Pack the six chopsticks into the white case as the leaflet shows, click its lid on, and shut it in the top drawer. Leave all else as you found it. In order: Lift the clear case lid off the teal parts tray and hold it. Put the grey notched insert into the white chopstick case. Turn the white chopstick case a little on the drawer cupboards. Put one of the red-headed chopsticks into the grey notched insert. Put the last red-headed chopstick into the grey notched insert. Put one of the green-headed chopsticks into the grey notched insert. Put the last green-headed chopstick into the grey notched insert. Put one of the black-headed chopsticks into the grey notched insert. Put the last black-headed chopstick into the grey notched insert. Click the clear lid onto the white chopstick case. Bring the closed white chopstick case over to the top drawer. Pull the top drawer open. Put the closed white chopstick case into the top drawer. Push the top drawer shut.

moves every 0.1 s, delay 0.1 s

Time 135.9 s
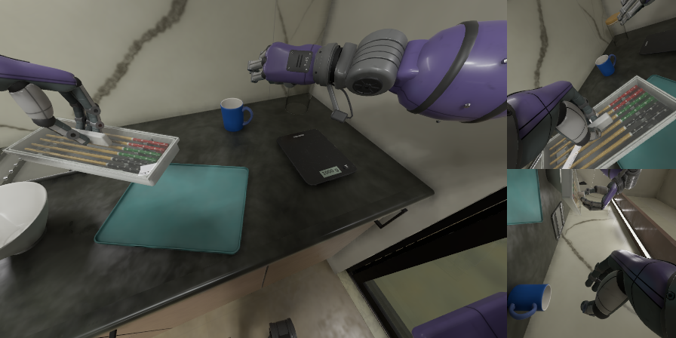C548 R508542354469544584407468482025t515526624i523567626m507566625r490540566e610526282 L428546304499600500475500403007t516467624i521445625m504445624r487447621e384544237 E486549

R506506495496511508500 L512487474499491499500
R510512494492512511500 L511491488500494499500
R512516492488513514500 L507495497
R512522490483513517500 L503498500499499500500
R512526489480513519500
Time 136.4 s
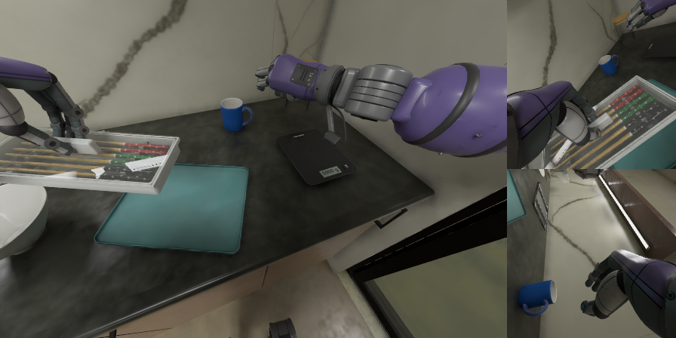C548 R513549350477553581415448510025t515526624i523567626m507566625r490540566e613538277 L432542297500600500484500401007t516467624i521445625m504445624r487447621e383541237 E486549

R513529488478514520500
R514530486477514521500
R514530485477514521500
R512527487480513519500
R511522489483512516500
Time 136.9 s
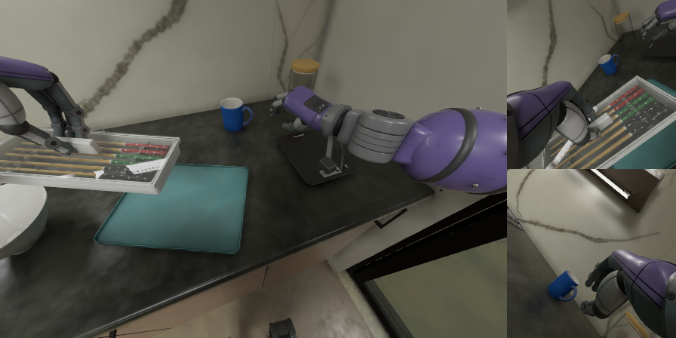C548 R520565342471573562447434553025t515526624i523567626m507566625r490540566e617543270 L432542297500600500484500401007t516467624i521445625m504445624r487447621e383541238 E486549

R508514492488508511500
R505509495493505507500
Lm500505498r501501500
R501501499499501501500
hold
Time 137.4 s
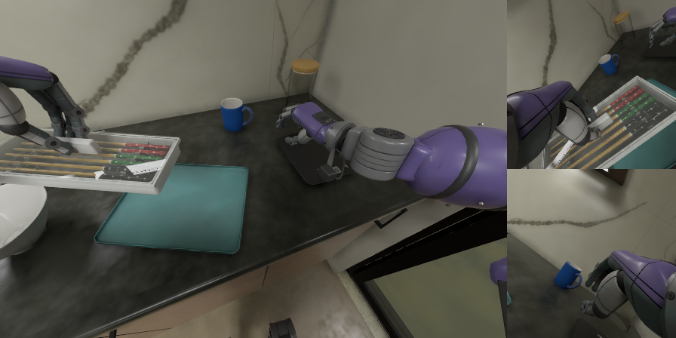C548 R523570339467576556461435565025t515526624i523567626m507566625r490540566e618543267 L432542297500600500484500401007t516467624i521445625m504446625r488447622e383541237 E486549

hold
hold
hold
R499501500
hold
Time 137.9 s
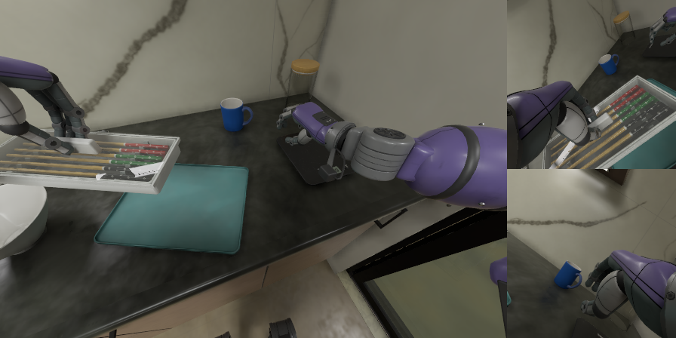C548 R523570339467576555461435565025t515526624i523567626m507566625r490540566e618543267 L432542297500600500484500401007t516467624i521445625m504446625r488447622e383541238 E486549

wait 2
B499501500
B495505501
B489509501
B484514502
B478519502
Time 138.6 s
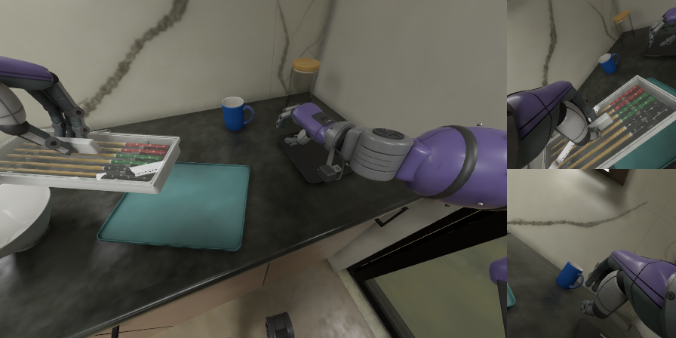C548 R522570339467576555461436566025t515526624i523567626m507566625r490540566e617543266 L432542297500600499484499401007t516467624i521445625m504446625r488447622e382541236 E486549

B473523503
B470526503
B466530504
B463532504
L499499499 B460534504
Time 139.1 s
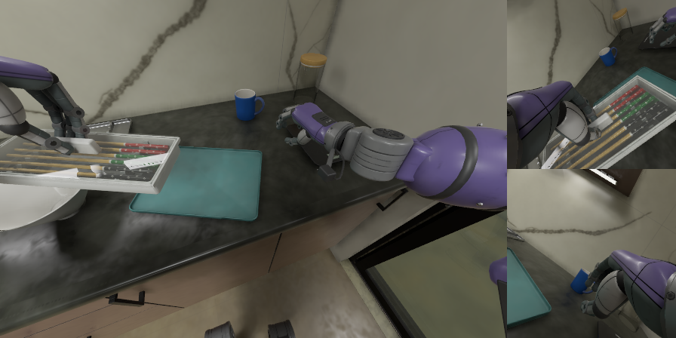C548 R522570339467576555461436566025t515526624i523567626m507566625r490540566e616543265 L432542297500600499484499401007t516467624i521445625m504446625r488447622e382541234 E486549

B459535504
B458536505
B457538505
B459536504
B460535504
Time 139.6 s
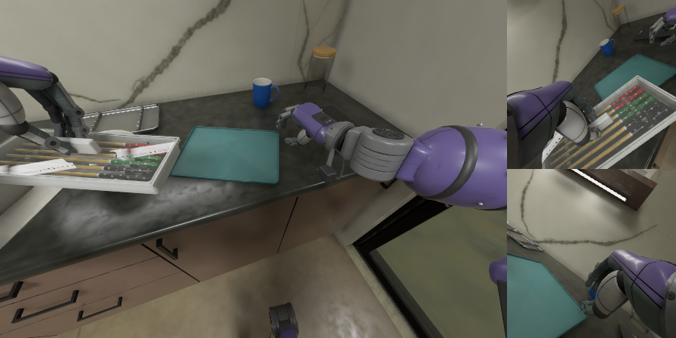C548 R522570339467576556461435565025t515526624i523567626m507566625r490540566e617543265 L432542297500600500484500401007t516467624i521445625m504446625r488447622e382541235 E486549

B461534504
B463532504
B467528504
B471524503
B476521503
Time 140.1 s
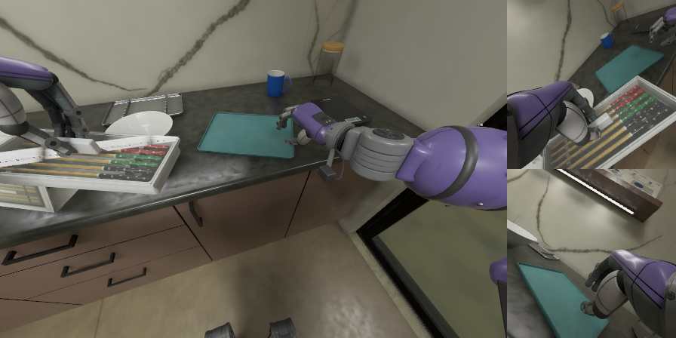C548 R523570339467576556461435565025t515526624i523567626m507566625r490540566e617543266 L432542297500600500484500401007t516467624i521445625m504446625r488447622e383541236 E486549

B481517502
B487512501
B492507501
Lt501483495m501506497 B497503501
B499505500
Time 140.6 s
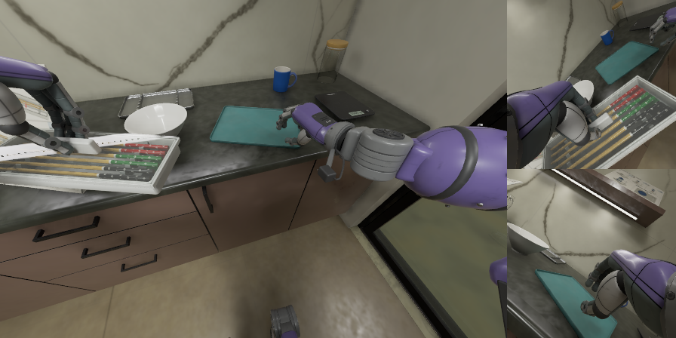C548 R523570339467576556461435565025t515526624i523567626m507566625r490540566e618543268 L432542297500600500484500401007t516467624i521445625m504446625r488447622e383541238 E486549

B499511500
B498519501
B498525502
B497530502
B497533502
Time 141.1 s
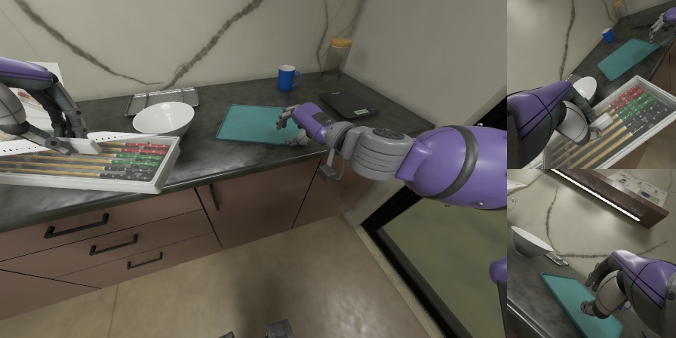C548 R522570339467576555461435565025t515526624i523567626m507566625r490540566e616543267 L432542297500600500484500401007t516467625i521445625m505446625r488447622e381541237 E486549

B497532501
B497531501
B497528502
Li499511495m500505497 B497522502
B498516501
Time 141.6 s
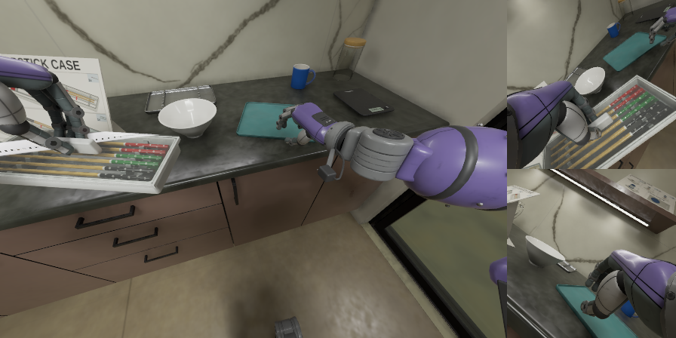C548 R523570339467576556461436565025t515526624i523567626m507566625r490540566e617543267 L432542297500600500484500401007t516467625i521445625m505446625r488447622e382541237 E486549

B499508500
hold
B500500500
B500501500
B500503500
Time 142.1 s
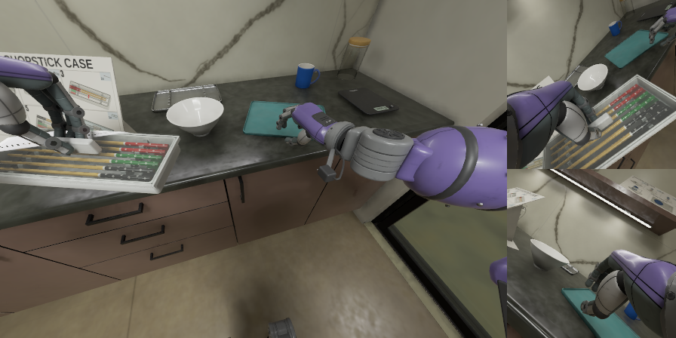C548 R522570339467576555461435565025t515526624i523567626m507566625r490540566e617543267 L432542297500600500484500401007t516467625i521445625m505446624r488447622e383541237 E486549

B500505500
B500506500
B499506501
B499507501
B499508500
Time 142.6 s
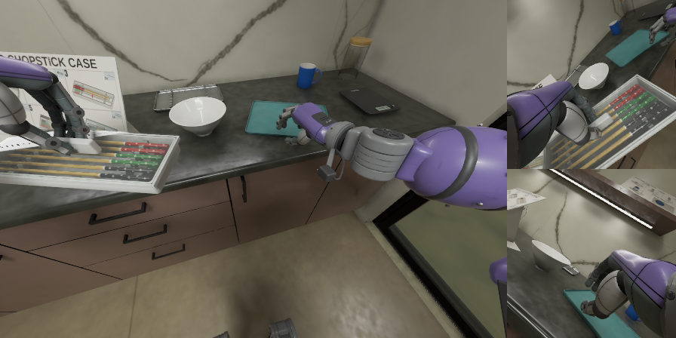C548 R522570339467576555461436566025t515526624i523567626m507566625r490540566e617543267 L432542297500600500484500401007t516467625i521445625m505446624r488447622e383541237 E486549

B499508500
B499509501
B499509501
B499510500
B499510500
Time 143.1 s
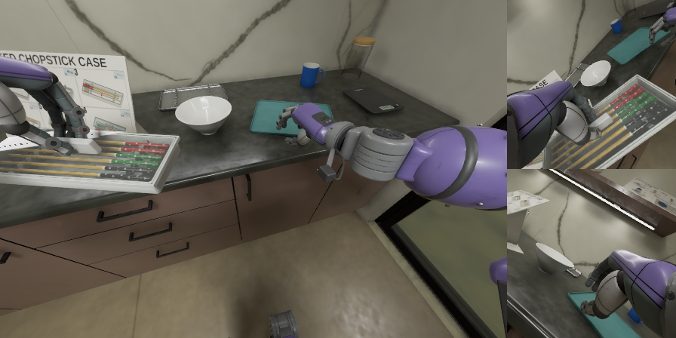C548 R522570339467576555461435565025t515526624i523567626m507566625r490540566e617543267 L432542297500600500484500401007t516467625i521445625m505446624r488447622e383541237 E486549

B499510501
B499511501
B499511501
B499510500
B499510500
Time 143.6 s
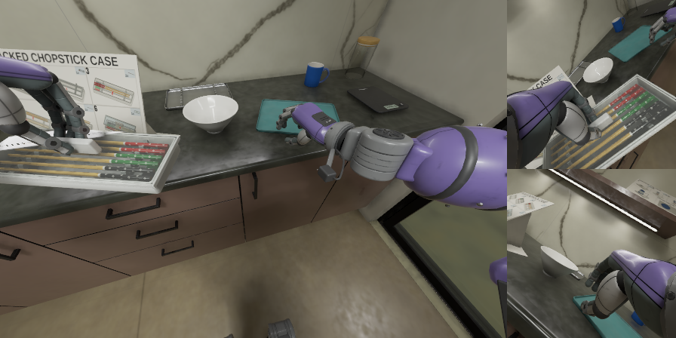C548 R522570339467576555461435565025t515526624i523567626m507566625r490540566e617543267 L432542297500600500484500401007t516467625i521445625m505446624r488447622e383541237 E486549

B499510500
B499510501
B499510501
B499509501
B500508500
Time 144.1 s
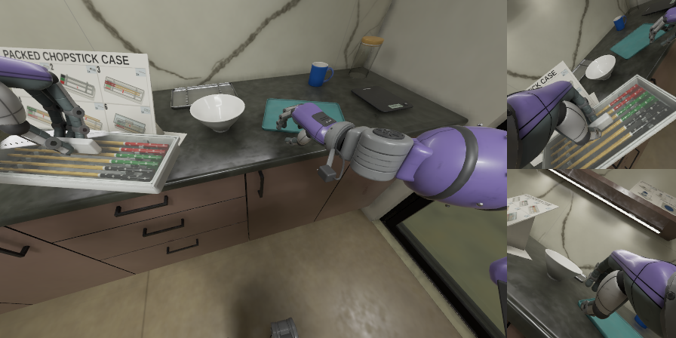C548 R522570339467576555461435565025t515526624i523567626m507566625r490540566e617543267 L432542297500600500484500401007t516467625i521445625m505446624r488447622e383541237 E486549

B500507500
B499507500
B499506501
B499505501
B500504500
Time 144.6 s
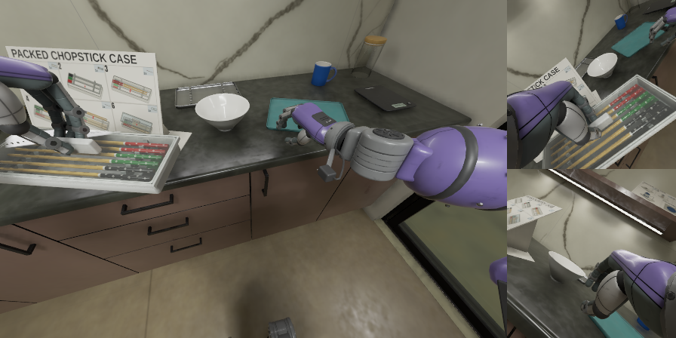C548 R522570339467576556461435565025t515526624i523567626m507566625r490540566e618543267 L432542297500600500484500401007t516467625i521445625m505446624r488447622e383541237 E486549

B500503500
hold
hold
hold
B500501500
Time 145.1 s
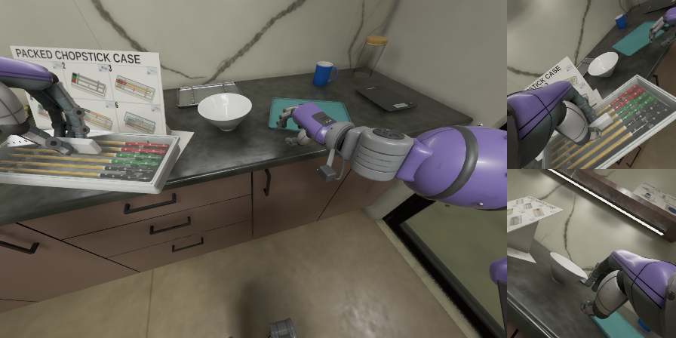C548 R522570339467576555461435565025t515526624i523567626m507566625r490540566e618543267 L432542297500600500484500401007t516467625i521445625m505446624r488447622e383541238 E486549

hold
B500502500
hold
B500502500
B500502500
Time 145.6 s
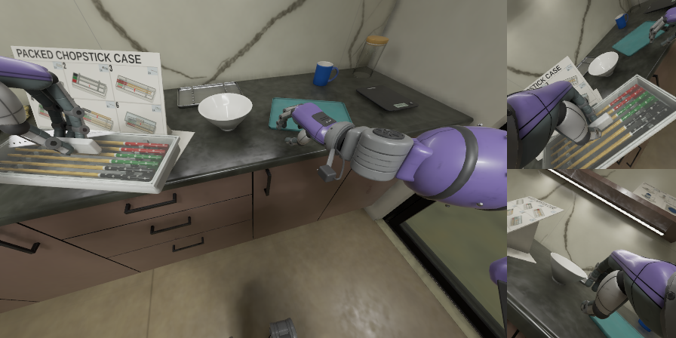C548 R522570339467576555461435565025t515526624i523567626m507566625r490540566e618543267 L432542297500600500484500401007t516467625i521445625m505446624r488447622e383541237 E486549

B499502500
B499503500
B500503500
B500504500
Lt502482494 B500504500
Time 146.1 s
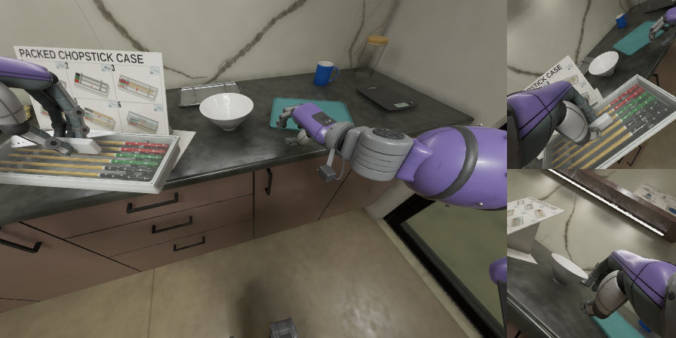C548 R522570339467576556461435565025t515526624i523567626m507566625r490540566e617543267 L432542297500600500484500401007t516467625i521445625m505446624r488447622e383541237 E486549

B500504500
B499504501
B499504501
B500505500
B500505500
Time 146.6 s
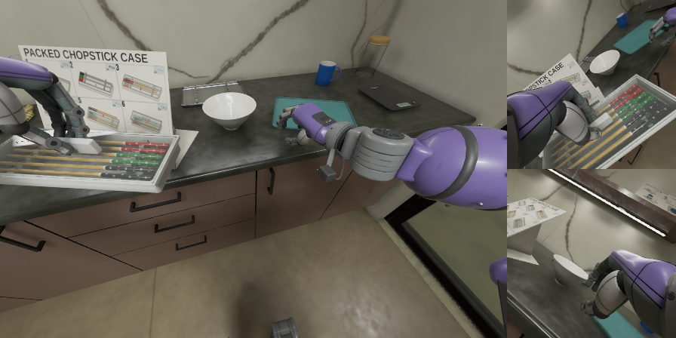C548 R522570339467576555461435565025t515526624i523567626m507566625r490540566e617543267 L432542297500600500484500401007t517467625i521445625m505446624r488447622e383541238 E486549

B499505500
B499505500
B500505500
B500505501
B499505501
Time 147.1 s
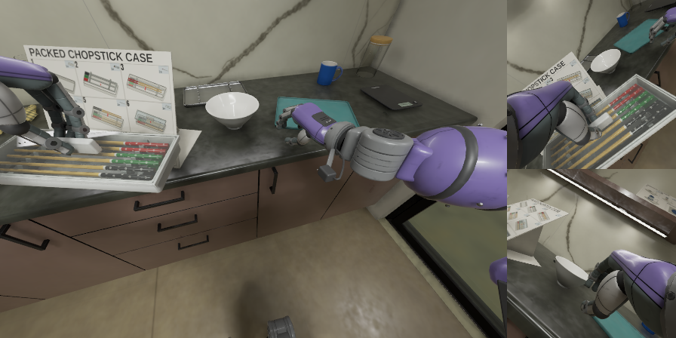C548 R522570339467576555461435565025t515526624i523567626m507566625r490540566e617543268 L432542297500600500484500401007t517467625i521445625m505446624r488447622e383541237 E486549

B499506500
B500506500
B500505500
B499505500
B499505500
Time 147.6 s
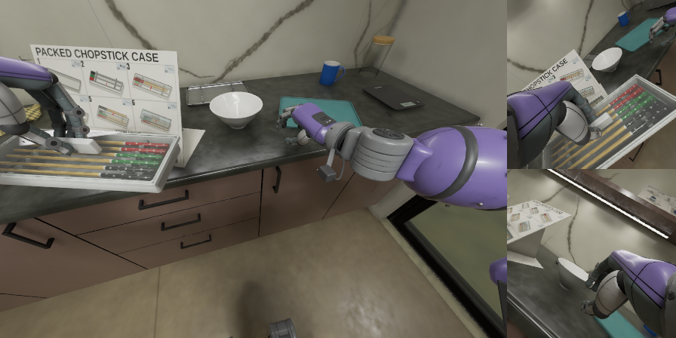C548 R523570339467576555461436566025t515526624i523567626m507566625r490540566e618543267 L432542297500600500484500401007t517467625i521445625m505446624r488447622e383541237 E486549

B499505501
B500505501
B500506500
B500505500
B499505500
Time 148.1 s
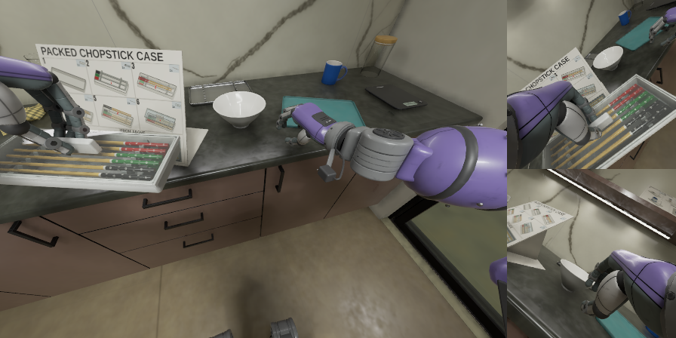C548 R522570339467576555461436566025t515526624i523567626m507566625r490540566e617543267 L432542297500600500484500401007t517467625i521445625m505446624r488447622e383541237 E486549

B499504500
B500504500
B500504500
B500504500
B499503501
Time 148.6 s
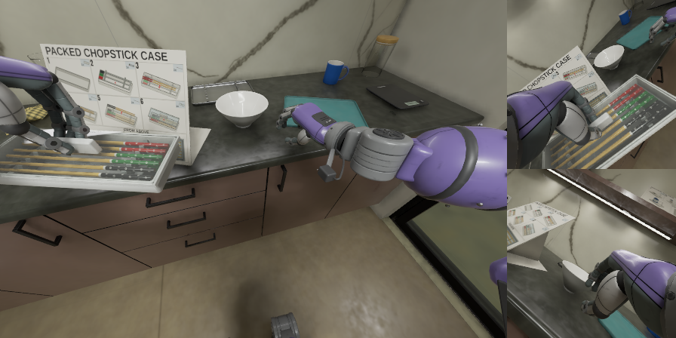C548 R522570339467576555461436566025t515526624i523567626m507566625r490540566e618543267 L432542297500600500484500401007t517467625i521445625m505446624r488447622e383541237 E486549

B499503501
B500503500
B500503500
Lt500482494m500504498r499500500
B500501500
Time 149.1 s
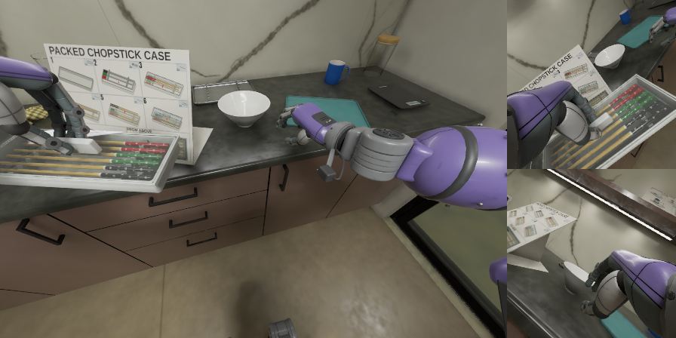C548 R522570339467576555461436566025t515526624i523567626m507566625r490540566e618543267 L432542297500600500484500401007t517467625i521445625m505446624r488447622e383541237 E486549

B500501500
B500502500
hold
hold
B500502500
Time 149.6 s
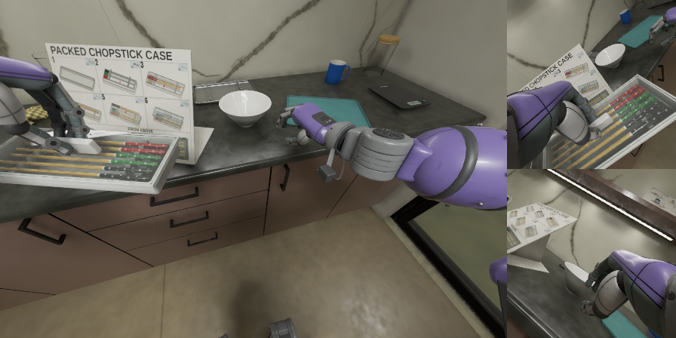C548 R523570339467576555461436565025t515526624i523567626m507566625r490540566e618543267 L432542297500600500484500401007t516467625i521445625m505445624r487446622e383541238 E486549

Li499510496r501502499 B499508500
B498516501
B498523501
B497528502
B497531502
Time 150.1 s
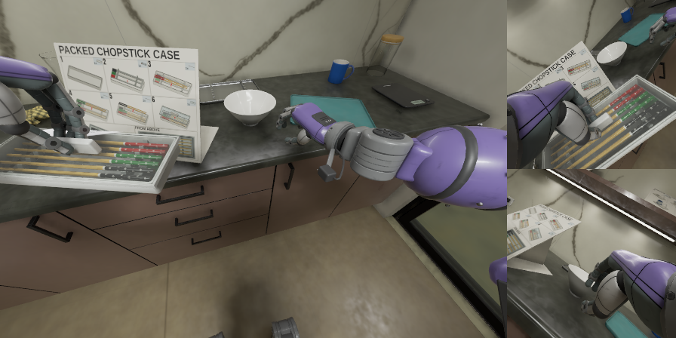C548 R522570339467576555461435565025t515526624i523567626m507566625r490540566e616543267 L432542297500600500484500401007t516467625i521445625m505445624r488447621e382541237 E486549

B497533502
B497532501
B497529501
B497525502
B498519502
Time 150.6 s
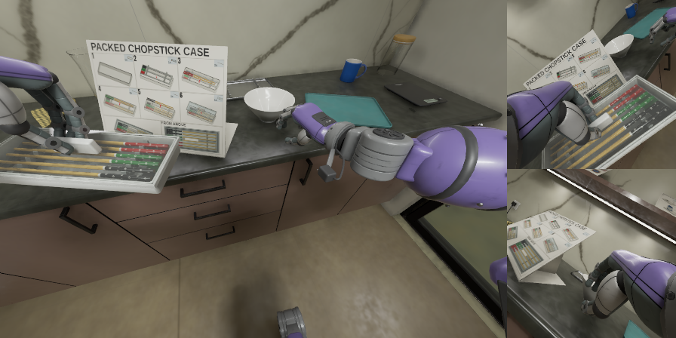C548 R523570339467576556461436565025t515526624i523567626m507566625r490540566e617543267 L432542297500600500484500401007t516467625i521445625m505445624r488447621e382541237 E486549

B499513501
hold
B500501500
Lr500501500 B500501500
B500502500
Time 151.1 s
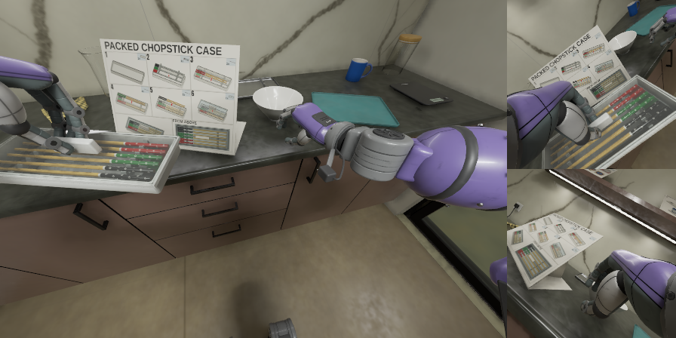C548 R522570339467576555461435566025t515526624i523567626m507566625r490540566e617543267 L432542297500600500484500401007t516467625i521445625m505445624r488447621e383541237 E486549

B499503500
B499505500
B500506500
B500507500
B499507501
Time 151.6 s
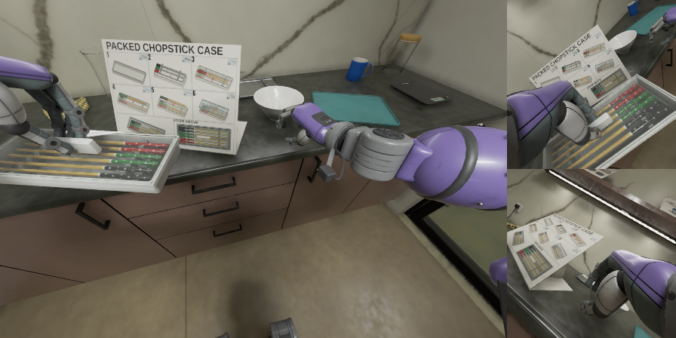C548 R522570339467576555461435565025t515526624i523567626m507566625r490540566e617543267 L432542297500600500484500401007t516467625i521445625m505445624r487447622e383541237 E486549

B499508501
B499508500
B499509500
B499510501
B499510501
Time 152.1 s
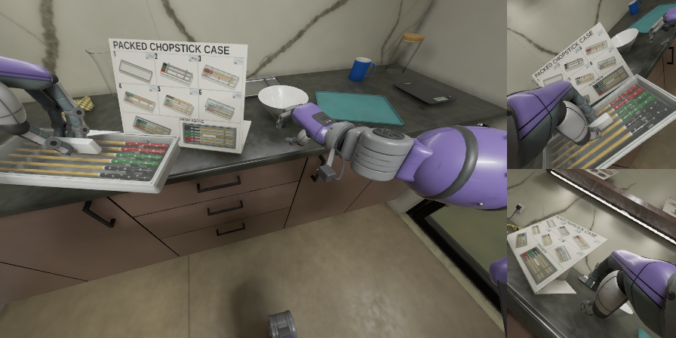C548 R522570339467576555461435565025t515526624i523567626m507566625r490540566e617543267 L432542297500600500484500401007t516467625i521445625m505445624r487447622e382541237 E486549

B499510500
B499510500
B499511501
B499511501
B499510501
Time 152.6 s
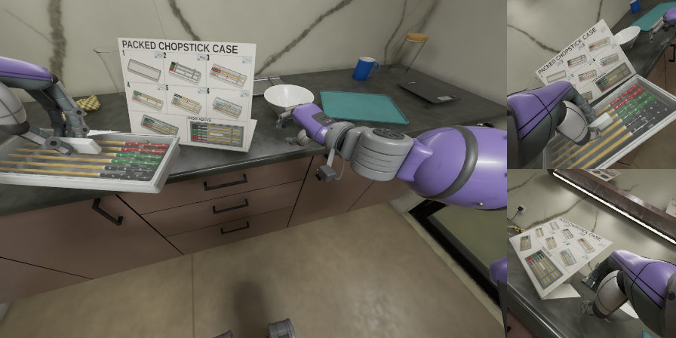C548 R522570339467576555461435565025t515526624i523567626m507566625r490540566e617543267 L432542297500600500484500401007t516467625i521445625m505445624r487447622e383541237 E486549

B499510500
B499510500
B499510500
B499509501
B499509501
